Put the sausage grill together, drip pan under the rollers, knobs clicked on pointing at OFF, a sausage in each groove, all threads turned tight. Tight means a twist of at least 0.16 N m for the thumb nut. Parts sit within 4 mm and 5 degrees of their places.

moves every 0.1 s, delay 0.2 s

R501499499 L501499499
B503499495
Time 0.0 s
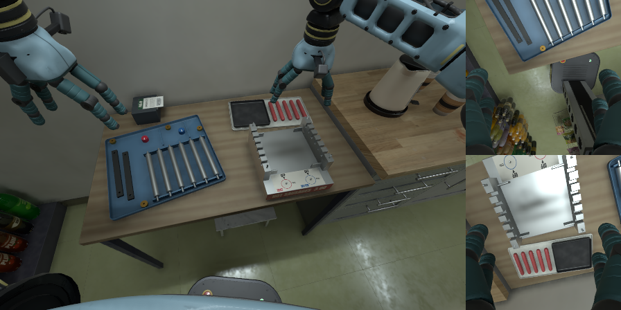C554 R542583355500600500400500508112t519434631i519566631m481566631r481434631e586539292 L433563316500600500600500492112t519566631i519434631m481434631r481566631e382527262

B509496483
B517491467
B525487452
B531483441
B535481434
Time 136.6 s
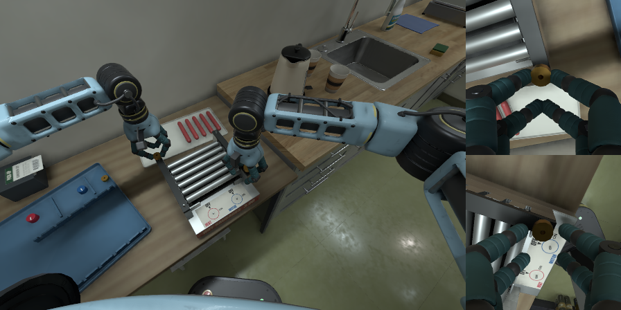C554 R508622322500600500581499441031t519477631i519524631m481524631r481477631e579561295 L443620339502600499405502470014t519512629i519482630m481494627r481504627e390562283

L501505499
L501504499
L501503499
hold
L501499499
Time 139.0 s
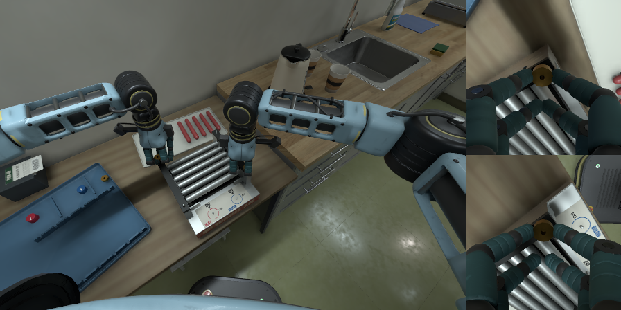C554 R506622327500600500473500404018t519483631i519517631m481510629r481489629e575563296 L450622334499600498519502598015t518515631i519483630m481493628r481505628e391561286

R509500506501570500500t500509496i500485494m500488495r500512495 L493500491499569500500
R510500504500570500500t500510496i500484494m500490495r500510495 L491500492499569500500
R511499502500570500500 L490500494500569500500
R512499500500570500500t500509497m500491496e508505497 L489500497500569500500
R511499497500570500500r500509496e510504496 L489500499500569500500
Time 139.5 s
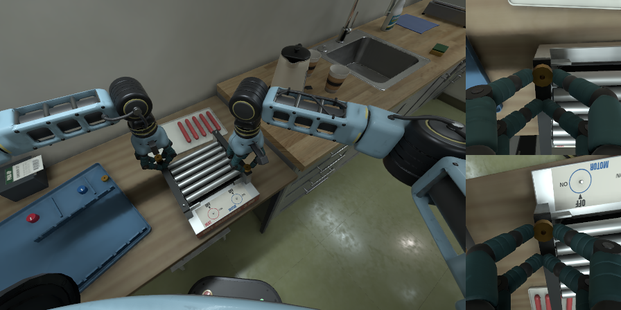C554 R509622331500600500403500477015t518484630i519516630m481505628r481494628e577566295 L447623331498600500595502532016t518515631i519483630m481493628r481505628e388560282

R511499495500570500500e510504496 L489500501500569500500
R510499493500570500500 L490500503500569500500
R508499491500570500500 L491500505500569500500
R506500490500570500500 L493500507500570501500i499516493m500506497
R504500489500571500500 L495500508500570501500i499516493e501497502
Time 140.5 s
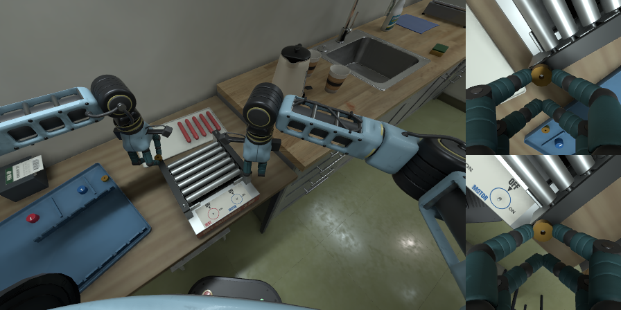C554 R514622325500600500533500595015t518484630i519516630m481505628r481493628e583573291 L440623335502600501481502402016t518514631i519482630m481493628r481505628e386558280

R492499492500569500500t500507497i500488496m500493497r500507497e493509499 L501499501500512501500t500505500i500496500m500495500r500505500
R492499494500561500500t500502499i500496499m500498499r500502499e492508500 L501498498499490502500t500506500i500494500m500490502r500511502
R493500496500550500500t500499500i500501500m500501500r500499500 L500497496499471502500i500496500m500490502r500512502
R496500498500531500500t500497500i500503500m500503500r500497500 L500498493499452502500i500501500m500491502r500510502
R499499498500513500500t500495500i500505500m500505500r500495500 L500498490499439501500r500506502
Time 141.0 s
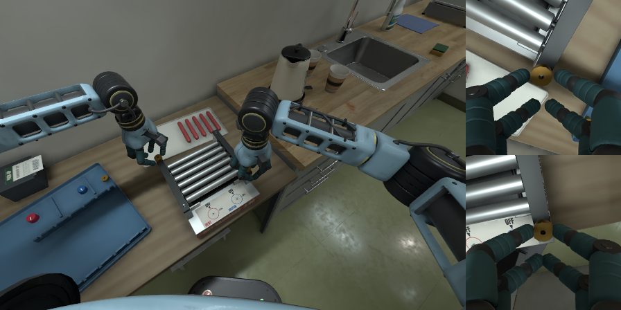C554 R511622322500600500597500523017t518483630i519516631m481506628r481493629e580577290 L441622337501600501456501410028t518521631i519476631m481486629r481513629e387558281

R502499499501490500500t500494500i500506500m500512501r500489501 L502499488500432501500r500504501
R505499500501472500500t500497501i500503500m500512502r500489502 L503499488500430500500m500498501r500502501
R508500502500454500500m500510502r500491502 L506500488500429500500
R510500503500441500500 L508499490500428500500e500500500
R509500505500434500500m500504501 L510499492500428500500e502498503
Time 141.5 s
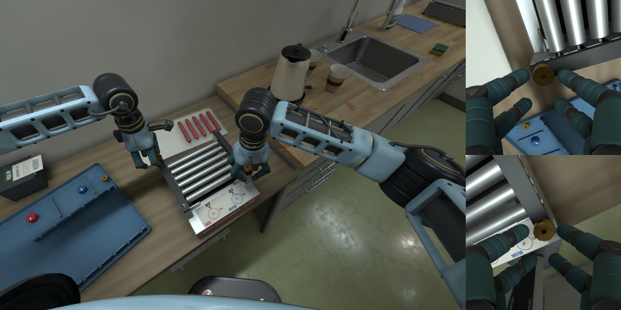C554 R511622322500600500597500524029t518477631i519522631m481517630r481482630e581577291 L441622333500600500546500411028t518522631i519478631m481479631r481521631e386559280

R509499507500432500500 L511499494500428500500e503500504
R507499509500431500500r500499500 L511499497500429500500
R505499509500431500500 L511500499500429500500
R502500509500431500500 L512499502500429500500
R500500510500431500500e496488505 L511500503500428500500
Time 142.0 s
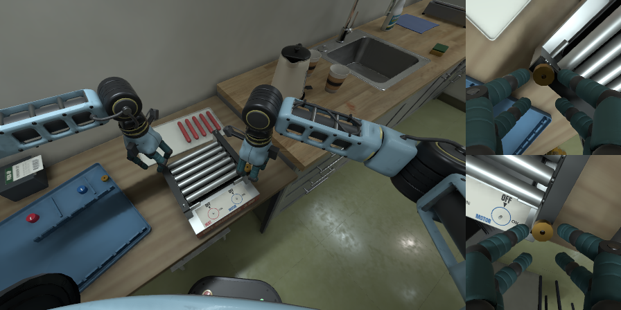C554 R515622325500600500532500595028t518478631i519522631m481522631r481479631e583572291 L445622330500600499600500500028t518522631i519478631m481478631r481522631e387560281

R497499509500431500500 L510499505500428500500
R495499509500431500500 L508499507500428500500
R494499507500431500500 L506499509500429500500
R492499506500431500500 L504499510500429500500e507501508
R491499504500431500500 L502499510500429501500e506500507
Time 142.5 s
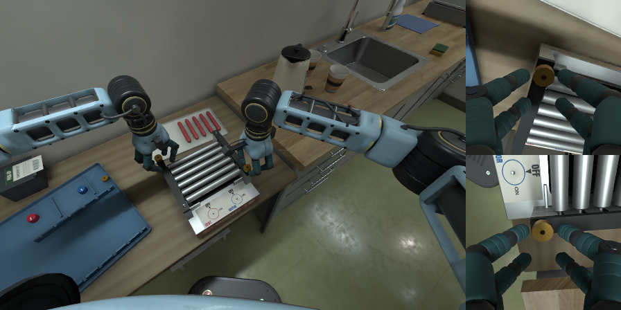C554 R514622329500600500434500575028t518478631i519522631m481522631r481478631e581568293 L449622333501600500546500589028t518522631i519478631m481478631r481522631e390562284

R490499502500431500500 L499499510500428501500e504499505
R490499499500431500500 L496500509500428500500
R490500497500431500500 L494500508500428500500
R490500494500431500500e493493503 L493499506500429500500
R491500493500431500500e495494502 L491499505500429500500
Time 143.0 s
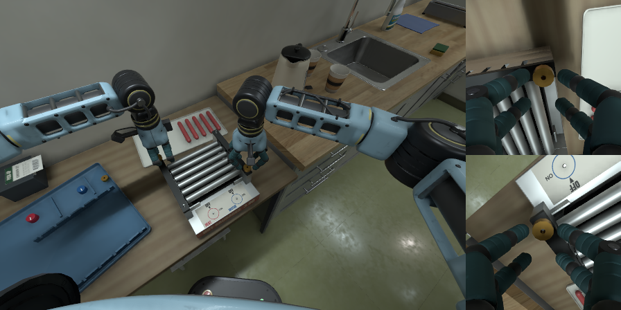C554 R509622331500600500402500480028t518478631i519522631m481522631r481478631e576565295 L449622337501600500443500582028t518522631i519478631m481478631r481522631e392562286

R494499491500431500500e497493502 L490499503500429500500
R496499490500431500500e499495501 L490499501500430500500t500496500i500504500m500505500r500495500
R498499488500431500500e500495501 L491499498500438501500
R499499488500433500500t500506500i500495500m500495500r500505500e502496500 L493499497500450501500t500496500m500505500r500495500
R501500489500441500500e503496500 L496500497500469500500t500496500i500504500m500505500r500495500
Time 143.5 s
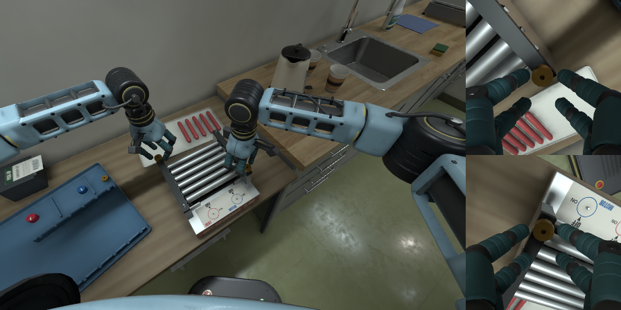C554 R506622328501600500469500405028t518478631i519522631m481522631r481478631e575563296 L444622339500600500401501489024t518520631i519480631m481480631r481520631e391562284

R502500491499452500500t500506500m500495500 L499500498500485500500t500496500i500499500m500504500r500496500
R502500495499470500500t500505500i500496500m500495500r500504500 L500499499t501500500i500501500m500501500r500499500
R501499497500485500500t500501499i500495500m500496500r500504500 Lt500497499i500507498m500505498r500494498
Rt500504498i500494498m500495498r500505498 Lt500493497i500513496m500511495r500489495
Rt500508496i500488495m500491496r500509496 Lt500491496i500516494m500514493r500486493
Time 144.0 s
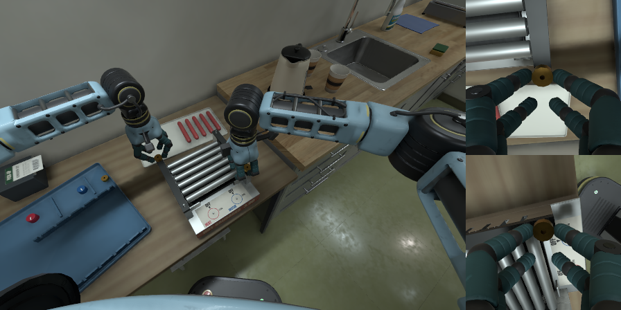C554 R506622324501600500539500408019t518483632i519518631m481517631r481483631e576561296 L443622339500600500411500454019t519516631i519481631m481485631r481514631e390562284

Rm500491496r500508496 Lm500511495r500490495
Rt500505498i500494497m500498499r500502499 Lt500490497i500516494r500493497
Rt500505499
Ri500493498r500498501
hold
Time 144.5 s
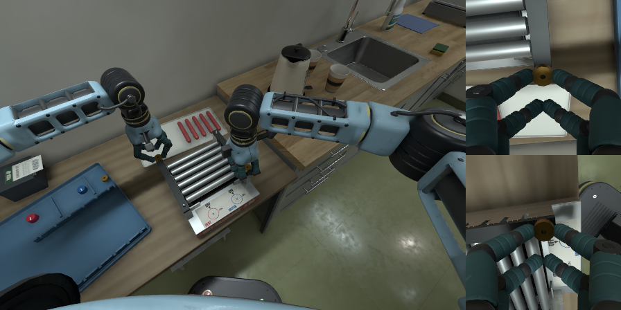C554 R506622324500600500543500410017t518484631i519517631m481509628r481491628e577561296 L443622339500600500411500454015t519515630i519483631m481494627r481506627e390562283

hold
R500499501500514501500 L503498499500515500500
R499499503500530501500 L505498500500531500500
R499499506500548500500 L508499500500549500500
R500499508500559500500i500492497 L510499499500561500500
R503499509500566500500t500506498i500490496m500498499r500502499 L511499497500568500500
R504499508500568500500t500507498i500488496m500496499r500504499e498502500 L511499495500571500500
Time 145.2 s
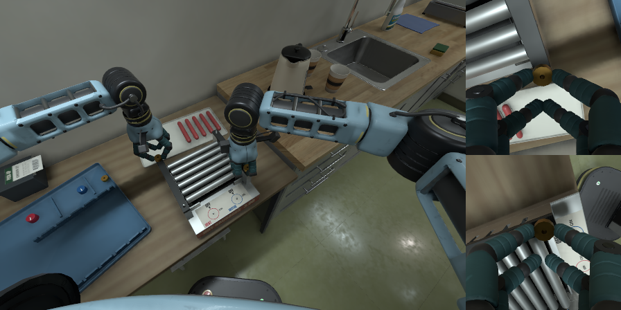C554 R505622326500600500506500400017t518484631i519517631m481509628r481490628e576563296 L444622339500600500400500492016t519515630i519483631m481494627r481506627e391562285

R506499508500569500500t500508497i500487495m500495498r500505498 L510499492500572500500
R508499506500569500500t500509497i500486495m500495498r500505498 L509499490500572500500
R510499504500569500500t500511496i500485494m500494498r500506498 L506499489500572500500
R511499502500569500500 L504499488500571500500
R511499500500569499500m500495498r500505498e507504498 L502499487500571499500e497495497
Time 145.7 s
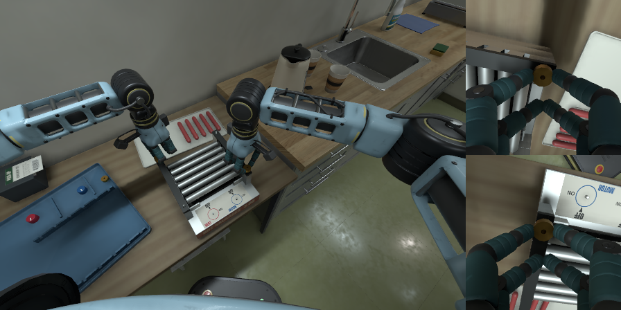C554 R507622330500600500417500444016t518484631i519516630m481506627r481493627e576565295 L449622337500600500446500584015t519515631i519484631m481494627r481506627e392563285

R511499498500569499500e508503497 L499499487500571500500
R511499496500569500500e508504497 L497499488500572500500
R510499494500569500500e509505496 L494499489500572500500
R509499492500569500500 L492499490500571500500
R507499490500570500500 L491499492500571500500
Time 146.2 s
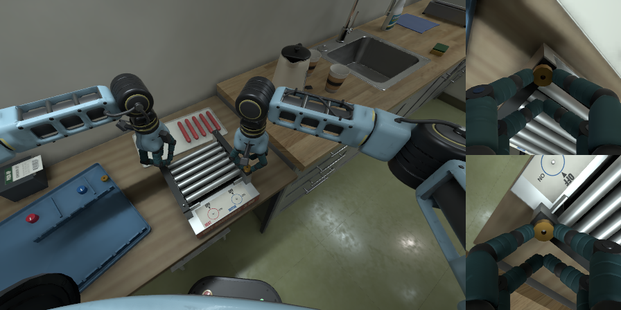C554 R512622330500600500410500544016t518485631i519516630m481506628r481493628e580567293 L449622332500600500550500587015t519515631i519484631m481494627r481506627e389560284

R505499489500570500500 L489499494500571500500
R503499488500569500500 L489499497500572500500
R501499488500569500500 L489499499500572500500
R498499488500569500500e501508497 L489499501500572500500
R496499489500569500500e498508498 L490499504500572500500
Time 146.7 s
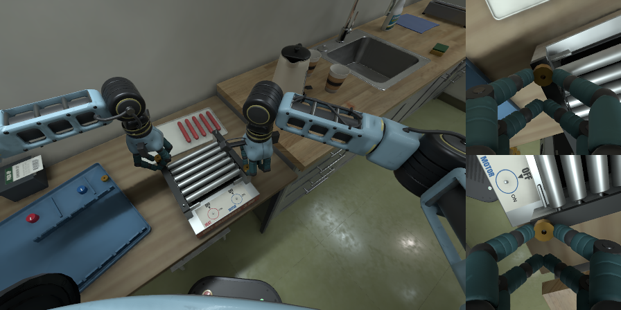C554 R515622326500600500494500600016t518485631i519517631m481506628r481493628e583571291 L445622330500600499600500496015t519515631i519484631m481494627r481506627e387560280

R494499490500569500500e496508499 L491499506500571500500
R493499491500569500500 L493499508501571500500
R492499493500568500500t500507497i500488495m500496498r500504498 L495499509501572500500
R492499495500560500500t500502499i500496498m500499499r500501499 L498499510500572500500e504496506
R493499497500549500500t500499500i500501500m500501500r500499500 L500499510500570500500t500493497i500512496m500505498r500495498
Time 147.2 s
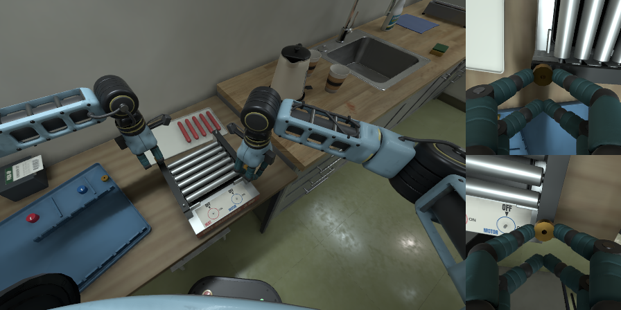C554 R512622322500600500584500555016t518485631i519517631m481506628r481493628e581575291 L441622333500600500543500410015t519515631i519484631m481494627r481506627e386559280

R496499498500531500500t500497500i500503500m500503500r500497500 L502499508500562500500t500498499i500504498m500502499r500498499
R499499499501512500500t500495500i500505500m500505500r500495500 L503499506501550500500t500501500i500499500m500499500r500501500
R503499499500490500500t500494500i500506500m500511502r500490502 L502499503501532500500t500503500i500497500m500497500r500503500
R506499499500471500500t500496500i500502500m500511502r500489502 L501498501500513500500t500505500i500496500m500495500r500505500
R509499501500452500500m500509502r500491502 L500499498500490500500t500506500i500494500m500490502r500510502
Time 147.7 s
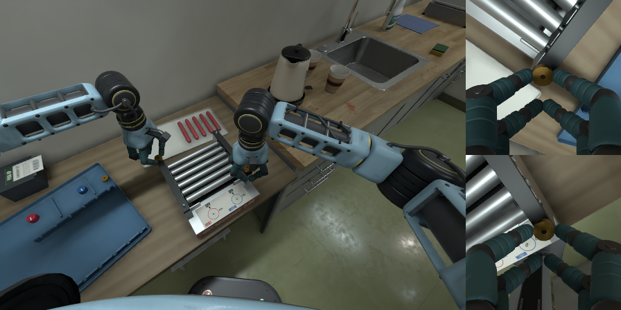C554 R510622321500600500600500504024t518481631i519521631m481510628r481490628e580578290 L441622337500600500453500412019t519517631i519482631m481493628r481507628e388558282

R510499503500439500500m500506502r500494502e509487502 L499499495500471500500t500504500i500496500m500489503r500511503
R509500506500432500500e507486503 L499499491500452500500i500499500r500510502
R508500507500430500500e505487503 L499499489500439500500m500494502r500506502
R507500509500429500500e503488503 L501499488500432500500r500504501
R505499510500428500500m500501500r500499500 L503500488500430500500
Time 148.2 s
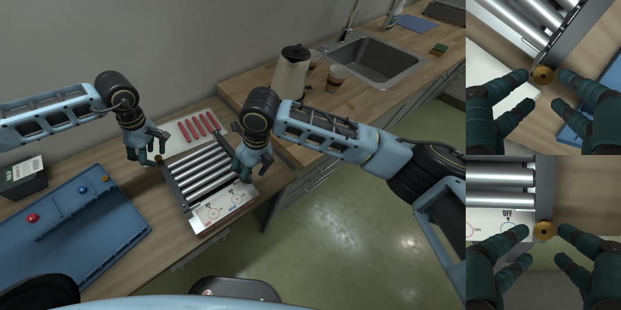C554 R513622323500600500567500574029t518478631i519522631m481521631r481479631e583573291 L440622336500600500483500401029t519522631i519477631m481481630r481519630e387559281

R502499510500428500500 L506499489500429500500
R499499510500428500500 L508499490500428500500m500499500
R497499509500429500500 L509499492500428500500e502499503
R495499509500429500500 L511500494500429500500
R493499507500429500500e490490506 L511499497500429500500
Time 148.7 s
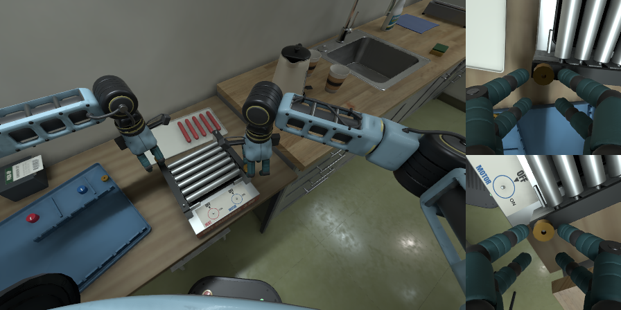C554 R514622328501600500465500594029t518478631i519522631m481522631r481478631e582569293 L442622331500600500579500438029t519523631i519477631m481479631r481522631e386559280

R491499505500428500500e490491505 L512499498500429500500
R490500503500428500500e490490505 L512499501500428500500
R490500501500428500500 L512499503500428500500
R490500498500429500500 L510499506500428500500
R490499496500429500500 L508499507500429500500
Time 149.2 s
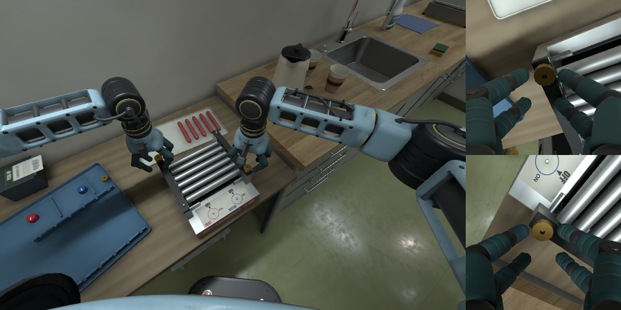C554 R511622331500600500401500512029t518478631i519522631m481522631r481478631e578565295 L447622331500600500591500541029t519523631i519477631m481478631r481522631e388560282

R491499493500429500500 L506500508500429500500
R492499491500429500500 L504499509500429500500
R494499490500429500500e499494501 L502499510500428500500
R496499489500428500500e500493501 L499499510500428500500
R499499488500428501500e501494501 L497499510500429500500
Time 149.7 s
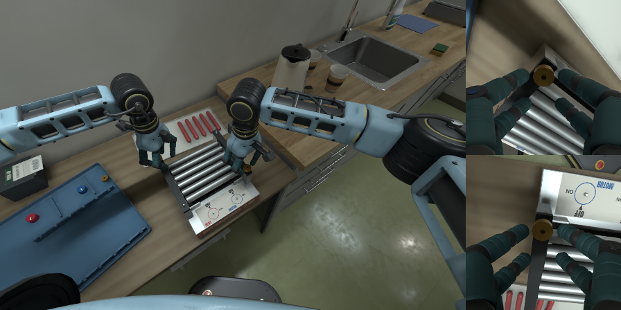C554 R506622329500600500443500418029t518478631i519522631m481522631r481478631e575564296 L450622334501600500507500600029t519523631i519477631m481478631r481522631e391562285

R501500488500429500500e506495499 L495500509500429500500
R504500488500429500500 L493499507500429501500
R506499489500430500500t500505500i500496500m500495500r500505500 L491499505500428501500
R506499491500438500500 L490499502500429500500e497499497
R506500493500450500500t500505500i500496500m500495500r500505500 L490500500500430500500t500496500i500505500m500505500r500495500
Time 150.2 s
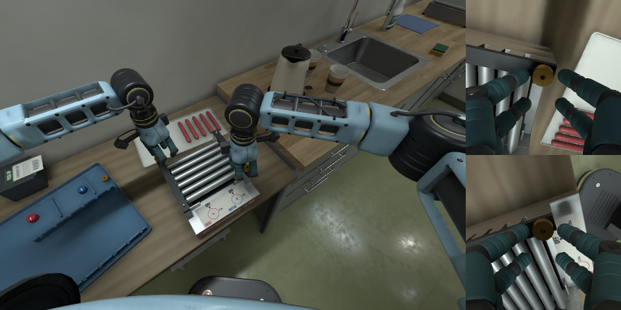C554 R506622324500600500546500411028t518478631i519522631m481522631r481478631e578561296 L447622339500600500415500552029t519523631i519477631m481478631r481522631e392563286

R505500496500469500500t500505500i500496500m500495500r500505500 L491499499500438500500
R503499497499485500500i500496500m500496500r500504500 L493499498500450500500t500496500i500505500m500505500
Rt500502499i500498499m500498499r500502499 L496499498500469500500t500496500i500505500m500505500r500495500
Rt500505497i500492497m500493497r500507497 L498499498500485501500t500496500i500501500
Rt500510496i500487495m500488495r500512495 Lt500496500i500499500
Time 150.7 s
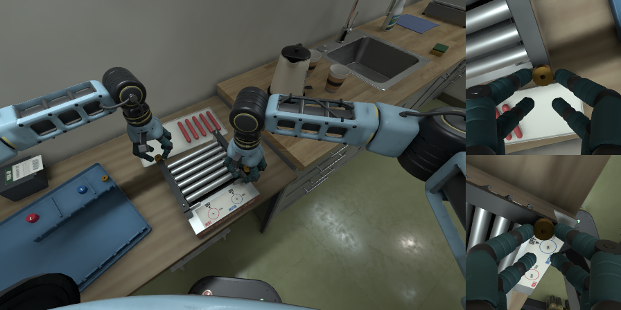C554 R508622322500600500587500450018t518483632i519518631m481515631r481485631e579561295 L443622339500600500407500463020t519518631i519482631m481483631r481517631e390563284

Rt500511496i500485495m500487495r500513495 Lt500498499i500507498m500505498r500496498
Ri500485494 Lt500495498i500514495m500510496r500490496
R501499499501502500500t500511496 L502499499501503500500t500492497i500519493m500514494r500486494
R499499500501514500500 L503499500501515500500t500492496r500489495
R497499502500530500500 L505499500500530500500t500490496i500518493m500508496r500492496
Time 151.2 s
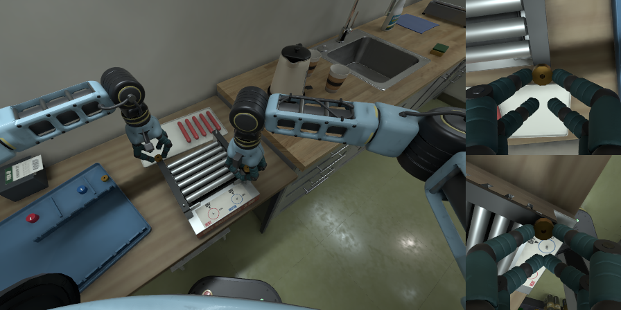C554 R508622322500600499587500450016t518484630i519516630m481506628r481494627e579561295 L443622339500600500410500456016t519516631i519483631m481492629r481509629e390563284

R495499505500548500500e492502502 L508499500500548500500r500493497
R495499507500561500500e492501502 L510499500500560500500
R496499509501568500500 L511499498500568500500
R498499510501571500500 L511499496500571500500
R500499510501571500500 L510499493500572500500
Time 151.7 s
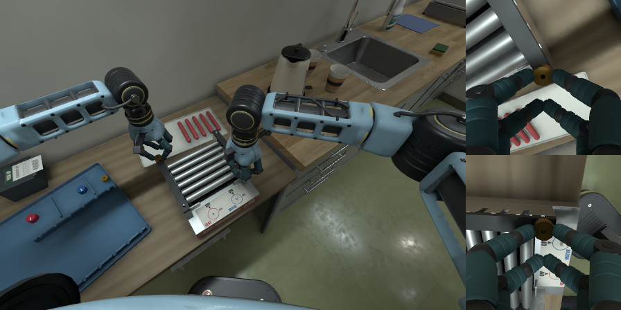C554 R506622324500600499552500415016t518485630i519516630m481506628r481494628e577561295 L445622339500600500400500504015t519515630i519484631m481494628r481506628e391563285

R503500510500571500500 L508499491500571500500e501496502
R505500509500571500500 L506499490500571500500
R507499509500571500500e501503499 L504499489500571500500
R509499507500571500500e503502499 L502499488500572500500
R511499505500572500500e506502498 L500499488500572500500
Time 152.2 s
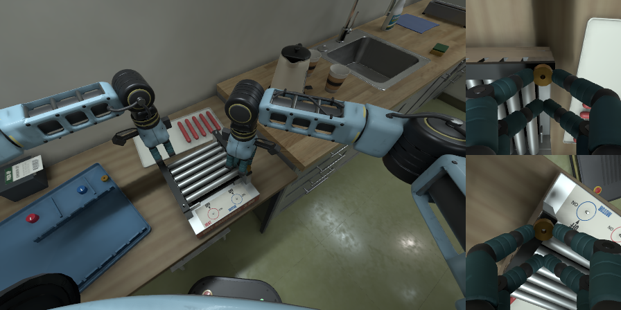C554 R506622329500600500441500419015t518485630i519516630m481506628r481494628e575564295 L449622337500600500466500594015t519515630i519483631m481494628r481506628e392562286

R512499502500572500500e508504497 L497499489500572500500
R512499500500571500500e508504497 L495499490500571500500
R512499497500571500500 L493499491500571500500
R511499495500571499500 L492499493500571500500
R510500493500571499500 L490499495500572500500
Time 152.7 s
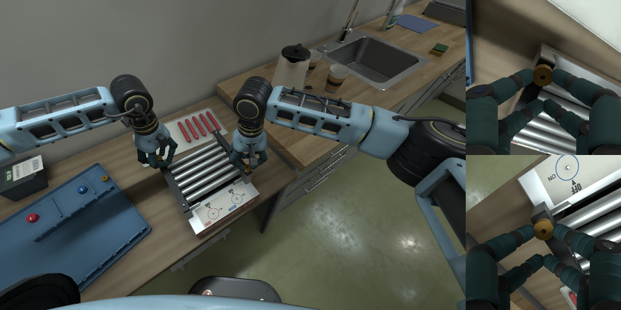C554 R511622331500600500401500515015t518485630i519516630m481506628r481494628e579566294 L448622332500600500568500573015t519515630i519484631m481494628r481506628e389560283

R509500491500571500500 L490499497500572500500
R506499490500572500500e508507495 L489499500500572500500
R505499489500572500500 L490499502500571500500
R502499488500572500500 L491499504500571500500
R500500488500571500500 L492499506500571499500
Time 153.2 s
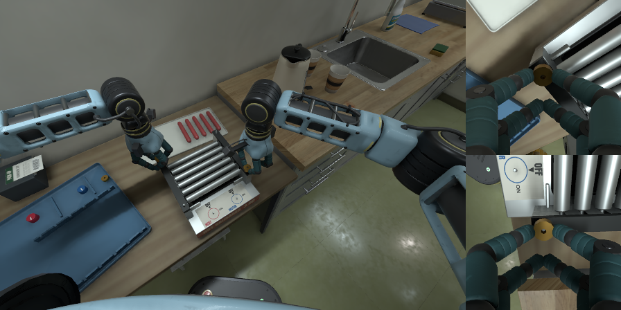C554 R515622328500600500467500594015t518485630i519516630m481506628r481494628e583569292 L444622331499600500596500474015t519515630i519484631m481494628r481506628e387560281

R497500488500571500500 L494499508500572499500e500496501
R495499489500571500500e497509498 L496499509500572500500e501496504
R493499491500572500500e494509499 L498499510500572500500e504497506
R492499493500570500500t501508497i500488496m500496498r500504498e492509499 L500499510500570500500t500493498i500514495m500506498r500495498e504499507
R492500495500562500500t500503499i500496499m500498499r500501499e491510499 L502499509500562500500t500497499i500505498m500502499r500498499e504499507
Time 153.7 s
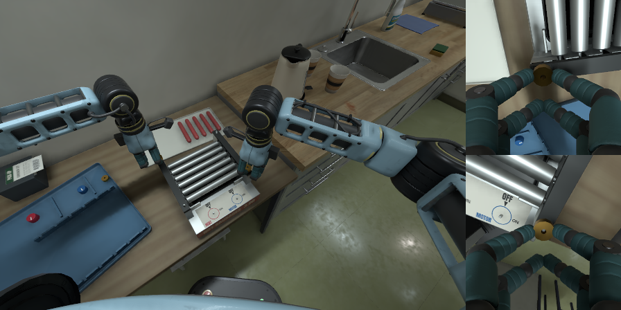C554 R514622323500600499568500574015t518485630i519516630m481506628r481494628e583574291 L441622334500600500522500402015t519515630i519484631m481494628r481506628e387558281

R493500496501550500500t500499500i500501500m500501500r500499500e492508500 L503499506501550500500t500501500i500499500m500499500r500501500
R496499498501532500500t500497500i500503500m500503500r500497500 L502499503501531500500t500503500i500497500m500497500r500503500
R499499498500513500500t500495500i500505500m500505500r500495500 L502499501500513500500t500505500i500495500m500495500r500505500
R503500499500490500500t500494500i500506500m500510502r500490502 L500499498500491500500t500506500i500495500m500489502r500510502
R505501500501471500500t500497500i500503500m500511502r500489502 L499500496500473500500t500503500i500497500m500489502r500511502
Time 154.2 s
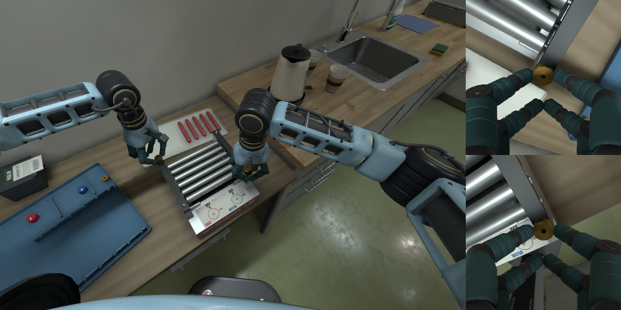C554 R510622321500600500600500505021t518482631i519519631m481508628r481491628e580577291 L441622337500600500448500415021t519518631i519481631m481492628r481508628e388558282

R508501502501452501500m500510502r500491502 L498500492501455500500m500491502r500509502
R509500504500439501500m500506502r500494502 L499500490500442500500m500494502r500506502
R510499506500432500500m500504501 L501499489500435500500
R509499508500430500500m500502501r500498501e505486503 L503500488500433500500r500502501
R507500509500429500500e502486504 L505499489500432501500
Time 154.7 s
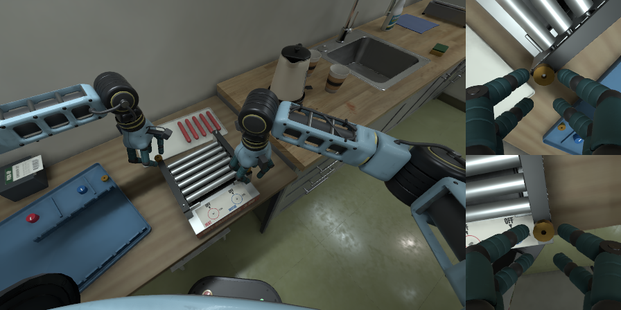C554 R513622323500600500580500560029t518478631i519523631m481520630r481480630e583575291 L440622335500600500500500400028t519522631i519478631m481480631r481520631e387559280

R504499510500428500500e500487504 L507499490500432500500m500499500r500501500
R502499510500428500500e497490504 L508499492500432500500
R499499510500428500500e494491505 L509500493500433500500
R497499510500429500500e493491505 L510500495500433500500
R494499508500429500500e491492505 L511499498500432500500
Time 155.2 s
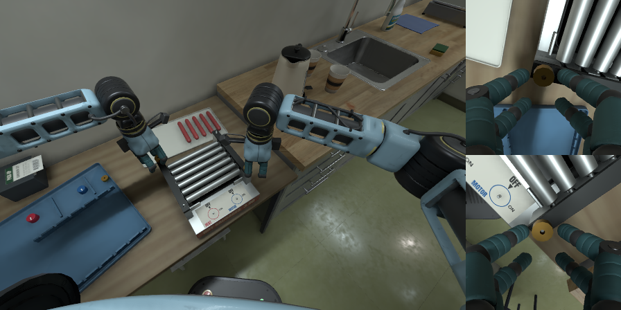C554 R515623327500600500485500599029t518478631i519523631m481522631r481478631e583569292 L443623331500600500586500449028t519522631i519478631m481478631r481522631e387560280

R493499507500429500500e490492505 L512499500500432500500
R491500505500428501500e489494505 L512499502500432500500
R490500503500428500500e489493505 L510499504500432500500
R490499500500428500500 L509499505500432500500
R489499498500429500500 L507499507500433500500e508501509
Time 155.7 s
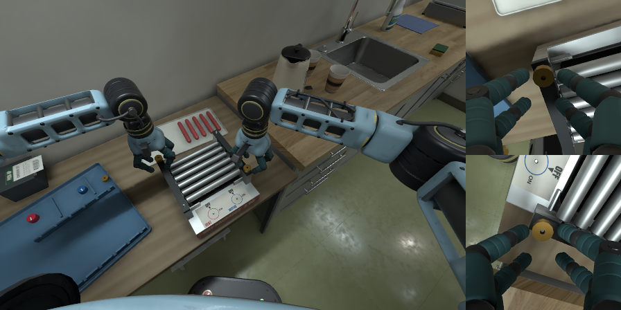C554 R512623331500600499405500532029t518478631i519523631m481522631r481478631e579566294 L447623331500600500588500547028t519522631i519478631m481478631r481522631e389561283

R490499496500429500500 L506499508500433500500e507500508
R491499493500429500500 L504499509500433500500
R493499491500428500500 L502500509500432500500
R495500489500428500500 L499500509500432501500
R496500489500429500500e499496501 L497499509500432501500
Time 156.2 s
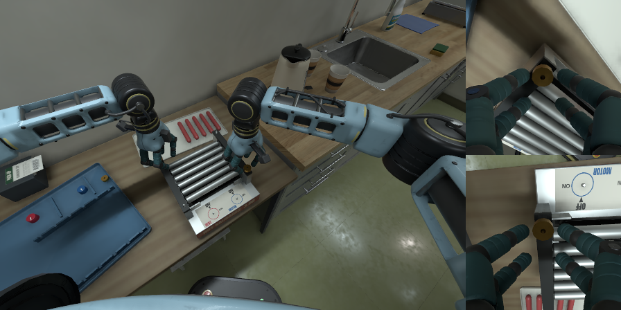C554 R507622330501600500427500431029t518478631i519523631m481522631r481478631e575564296 L450623335501600499505501600028t519522631i519478631m481478631r481522631e391562285

R498499488500429500500e503494500 L495499508500432500500
R501499488500429500500e504494500 L494499507500434500500t500496501i500505500m500505500r500495500
R504499488500429500500e507495499 L493499505500442500500
R506499489500430500500t501504500i500495500m500495500r500505500e507495499 L494499503500453500500t500496500i500505500m500505500r500495500
R507499491500438500500i500491500 L496499501500470500500t500494500i500505500m500505500r500495500
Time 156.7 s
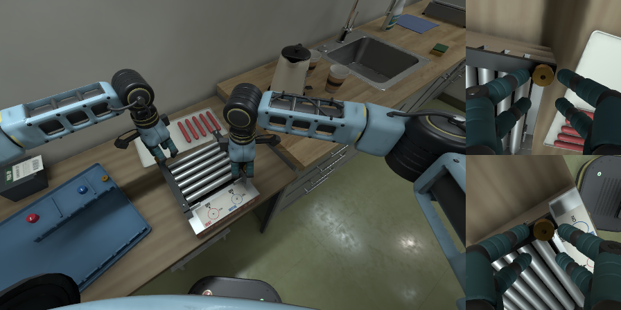C554 R506622325501600501527500404029t518478631i519523631m481522631r481478631e577562296 L448623339501600500418501557024t519520631i519480631m481480631r481520631e392563286

R507500493499450500500t500504500i500496500m500495500r500505500 Lt500497499i500504499m500504499r500496499
R505500496499469500500t500504500i500496500m500495500r500505500 Lt500495498i500510497m500508497r500492497
R502500498500485500500t500504500i500501500 Lt500491496i500516493m500513494r500487494
Rt500501500i500496499m500497499r500503499 Li500517493m500512494r500488494
Rt500504498i500489496m500492497r500508497 Lt500489496i500518493m500510496r500490496
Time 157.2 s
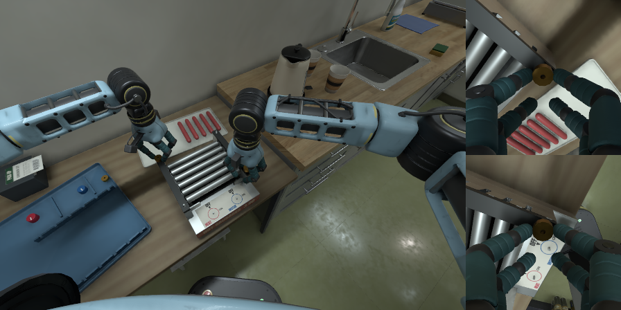C554 R508622322500600500586500450019t519483631i519517631m481516631r481485631e579560295 L446623340501600500403501525017t519516631i519483631m481488630r481512630e392563286

Rt500508496i500483493m500487494r500513494 Lr500494498
Rt500509496i500483493m500488494 Lm500506498
Rt500510497i500483494m500491496r500509496
R500499500500507500500t500515494i500475489m500486493r500514493 L502499499501507501500t500484494i500525488m500514493r500486493
R498499501499520501500t500519492i500469484m500481489r500520489 L504499498501520501500t500480491i500531483m500519488r500481488
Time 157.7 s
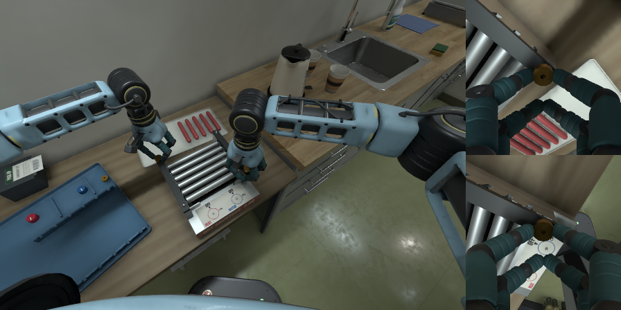C554 R508623322500600501587500451016t519484630i519516630m481506627r481494627e579561295 L446623340501600500403501525016t519515630i519484631m481494628r481506628e392563285

R496499503499537501500i500469483m500480488r500520488 L506499496501537501500i500532483m500519488r500480488
R495499506500552501500t500519491 L508499494500552501500t500480490i500532482m500520488
R495499508500562500500i500469483e492502502 L508499492500562501500
R496499509500566500500e492501502 L507499491500567500500e500495501
R498499510500567500500e494502501 L505499490500563500500
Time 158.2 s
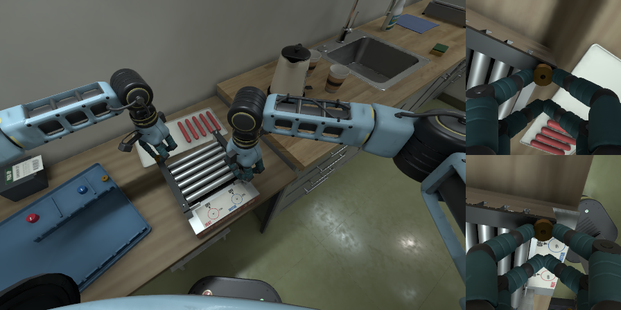C554 R506622323500600500563500423014t519485630i519515631m481505627r481495627e578562295 L448623339500600501419500559014t519515630i519484631m481495627r481505627e392563286

R501499510501567500500e495502501 L503499491500554500500
R503499510501567500500 L501499492500543500500
R505499509501568500500 L500499494500533500500
R507499508500568500500 L500499495500523500500
R509499507500568500500
